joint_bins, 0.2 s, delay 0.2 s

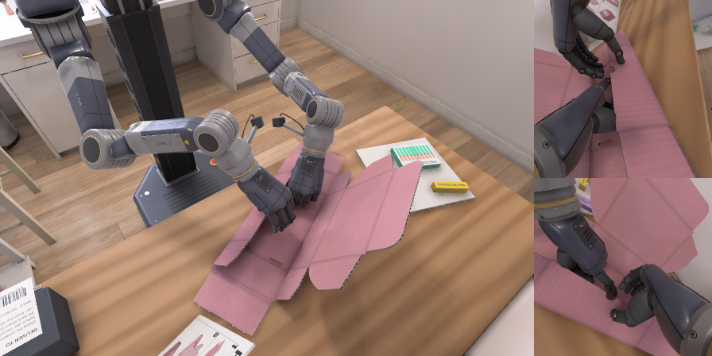R joints 3 62 -43 62 33 -73 12, 648 7 45, 2 2 -100, 90 43 3, 41, tips 16 16 125, 21 72 125, 4 72 125, -13 72 122, -28 74 109. L joints 22 56 -46 62 60 -74 -35, 618 104 -17, 0 -2 -100, -58 81 -1, 0, tips 28 -77 84, 28 -144 96, 5 -40 66, -10 -38 58, -22 -38 55. Torso joints 459. Base. Camera 948 -235 639, -51 38 -77, 57 82 2

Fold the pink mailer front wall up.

127 129 129 125 130 130 125 62 128 129 128 128 128 128 128 128 128 128 128 128 128 128 128 121 138 133 102 145 125 92 0 128 128 128 128 128 128 128 128 128 128 128 128 128 128 128 128 128 128 128
